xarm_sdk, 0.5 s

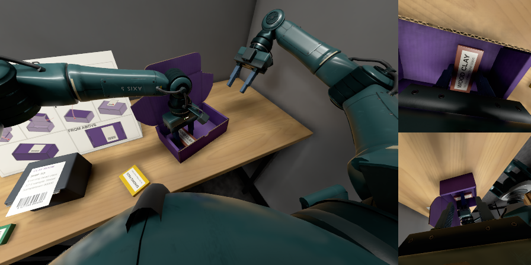R 498 -279 158, -26 58 -77, -92 -39 2, 50. L 432 -61 24, 0 -1 -100, -41 91 -1, 50. Base. Head -16 48. Camera 105 -22 400, 65 -19 -74, -28 -96 0
right.set_servo_cartesian([497.8, -278.6, 157.6, 178.6, 39.7, -67.7])
right.set_gripper_position(386)
left.set_servo_cartesian([431.7, -60.8, 24.3, -179.7, -0.1, -155.7])
left.set_gripper_position(384)
base.move(0.0, 0.0, 0.0)
head.move(-16.4, 47.6)

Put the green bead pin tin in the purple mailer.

right.set_servo_cartesian([497.7, -278.7, 157.3, 178.6, 39.7, -67.7])
left.set_servo_cartesian([431.9, -60.7, 34.3, -179.6, 0.0, -155.7])
left.set_gripper_position(500)
base.move(0.0, 0.1, 0.0)
